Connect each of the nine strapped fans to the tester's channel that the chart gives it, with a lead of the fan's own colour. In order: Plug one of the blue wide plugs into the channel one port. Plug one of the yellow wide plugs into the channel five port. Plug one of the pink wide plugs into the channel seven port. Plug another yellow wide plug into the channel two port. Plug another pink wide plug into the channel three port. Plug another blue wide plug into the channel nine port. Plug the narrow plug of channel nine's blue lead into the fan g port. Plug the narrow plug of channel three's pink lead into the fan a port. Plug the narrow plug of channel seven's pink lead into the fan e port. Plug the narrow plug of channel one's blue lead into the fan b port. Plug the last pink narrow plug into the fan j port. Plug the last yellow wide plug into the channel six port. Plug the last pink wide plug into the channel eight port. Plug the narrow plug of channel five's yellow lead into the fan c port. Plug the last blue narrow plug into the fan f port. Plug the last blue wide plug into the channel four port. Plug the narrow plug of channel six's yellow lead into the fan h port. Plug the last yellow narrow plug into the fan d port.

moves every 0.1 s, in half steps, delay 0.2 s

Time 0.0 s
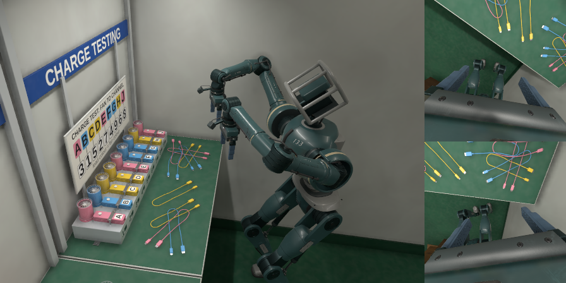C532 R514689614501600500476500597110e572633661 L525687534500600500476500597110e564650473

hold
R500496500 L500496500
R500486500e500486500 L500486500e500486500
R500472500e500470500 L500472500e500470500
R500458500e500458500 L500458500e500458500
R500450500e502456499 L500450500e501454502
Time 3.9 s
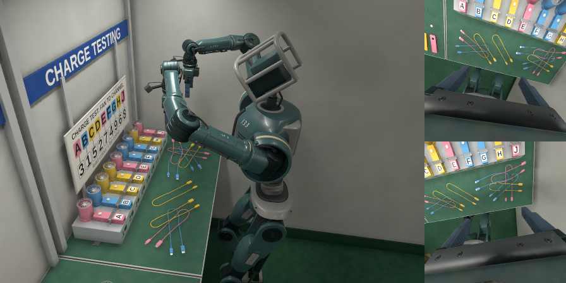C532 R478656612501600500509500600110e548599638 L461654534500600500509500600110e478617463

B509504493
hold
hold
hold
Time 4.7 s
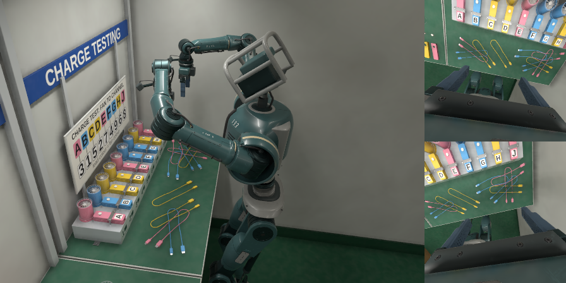C532 R475656613501600500512500599110e546599636 L457654535500600500512500599110e471617463

hold
L501502502502498499500
L505504506505496496500
L508506511510492493500
L513508518513488488500
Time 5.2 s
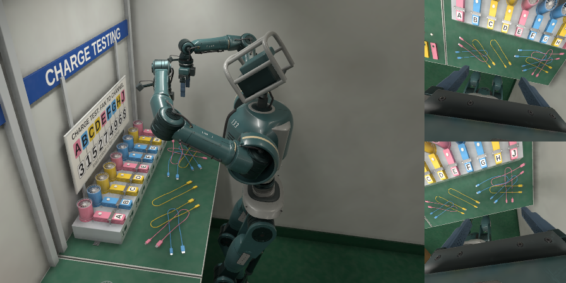C532 R475656613501600500512500599110e546599636 L457654535501600502511498599110e471618463

L518510521517484485500
L522510526520478480500
L527510530524474475500
L530506535525470469500e492526479
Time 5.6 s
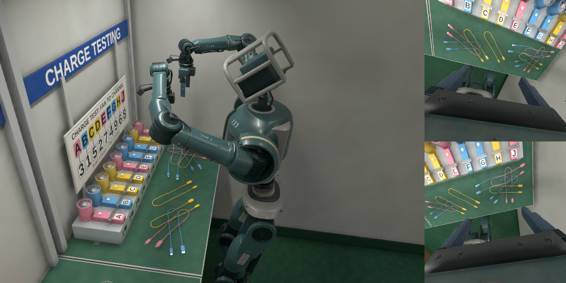C532 R475656613501600500512500599110e546599636 L460656539508599512501488599110e470620462

L533500538526466464500e492530476
L534494540528462457500e491534474
L534486540528458450500
L531476539527452443500
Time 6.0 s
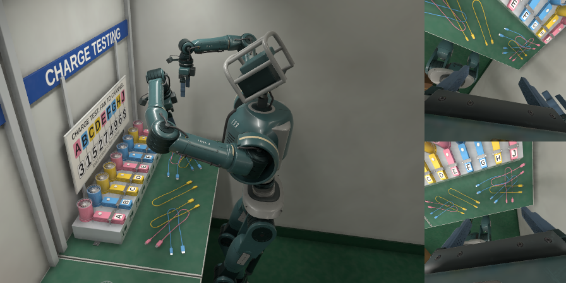C532 R475656613501600500512500599110e546599636 L467656548528588537469472591110e467628457

L527468537526450434500
L520458535524448425500
L511448529520448416500
L498440521517448408500
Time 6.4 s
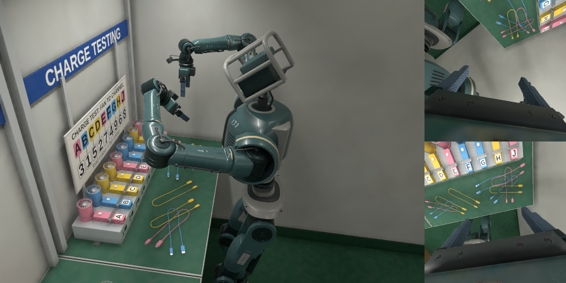C532 R475656613501600500512500599110e546599636 L473650556545560566427482566110e466638450

L484436512515450399500
L467436502515452392500
L448440494512454385500e514562458
L430446482512458377500e518566457
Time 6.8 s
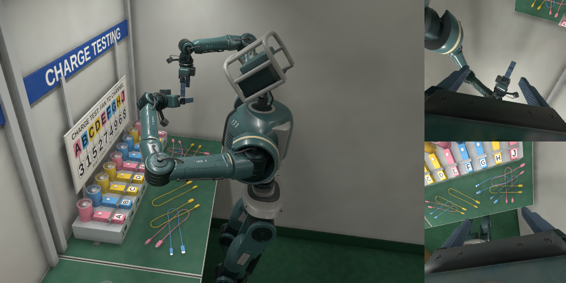C532 R475656613501600500512500599110e546599636 L470637559544517588414537536110e467649441

L416458470514462373500
L404476457516466367500
L394496447519468364500
L389520437521472363500
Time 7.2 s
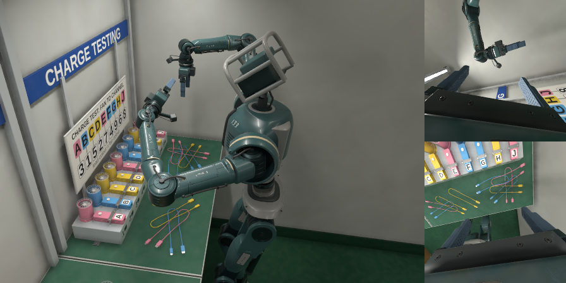C532 R475656613501600500512500599110e546599636 L453628552513478597471593524110e471661432

L389544430524474363500
L394568424529474364500
L404588417535470365500e543550464
L416604413536468367500e543538464
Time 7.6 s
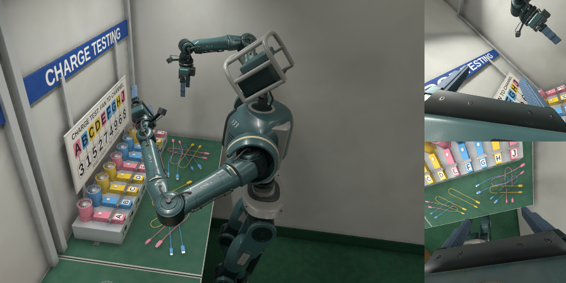C532 R475656613501600500512500599110e546599636 L430636538466472590555571543110e479672423

L431618407540464369500e543530464
L455636409539460374500e542526466
L479642411538456383500e540522470
L499638414537454388500
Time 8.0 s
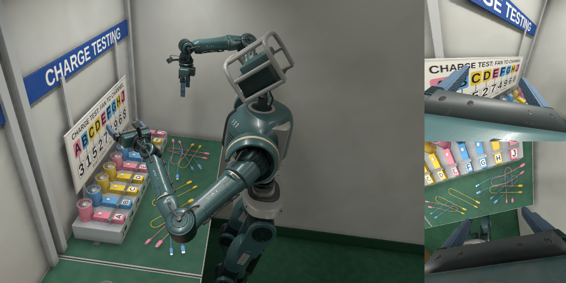C532 R475656613501600500512500599110e546599636 L417657521433496574574499567110e486677417

L515628419533450396500
L530620423529448404500
L547612428525448412500
L561604431518448417500
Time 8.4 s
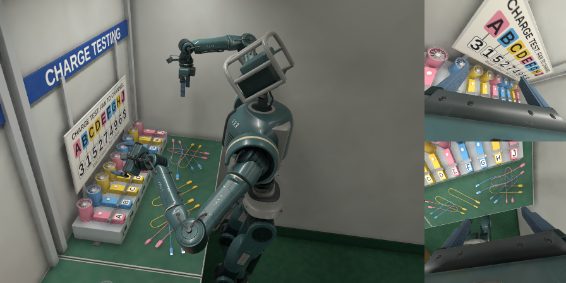C532 R475656613501600500512500599110e546599636 L419689501425544550511434575110e496683411

L571592435513448423500e523514491
L578582437508448430500e522516493
L583570441504450435500e521512492
L584556446499454441500e518508491
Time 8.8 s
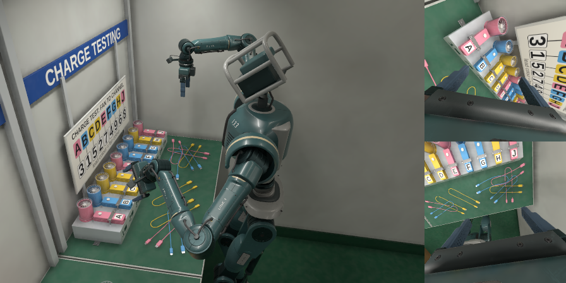C532 R475656613501600500512500599110e546599636 L434709487445577531447439558110e502685408

L584546448496458448500e518506494
L579536452493462453500e517506493
L574528455490464460500e515504494
L566520461490470466500e512504496
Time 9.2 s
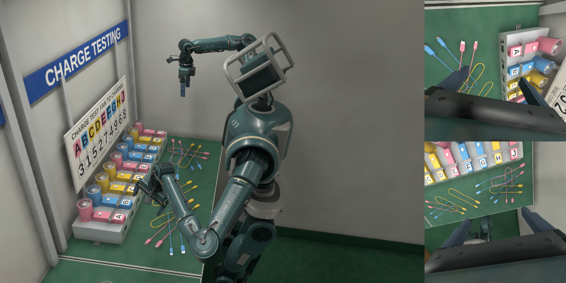C532 R475656613501600500512500599110e546599636 L452719476472595516412468536110e506687406

L558514465490474470500e512502496
L550508470489478476500e509502496
L542504476490482480500e506502498
L533502481491488484500e505502496
